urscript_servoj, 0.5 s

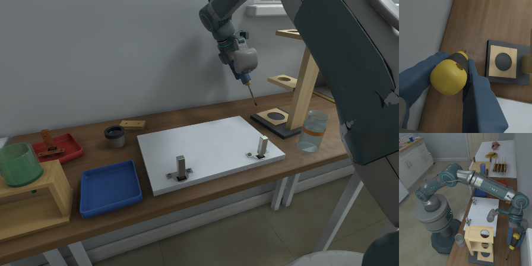R joints 17 51 60 -34 69 -85, 682 -334 118, -10 -51 -85, -98 18 0, 29. Torso joints 55. Base. Camera 88 210 378, 73 -43 -53, -50 -86 1
servoj([0.2984, 0.8892, 1.0400, -0.5873, 1.2060, -1.4780])
rq_move(171)
set_torso([0.055])
set_base([0.000, 0.000, 0.0000])

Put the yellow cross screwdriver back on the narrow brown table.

servoj([0.3102, 0.8836, 1.0678, -0.4960, 1.1674, -1.5075])
rq_move(188)
set_base([0.000, 0.000, -0.0001])
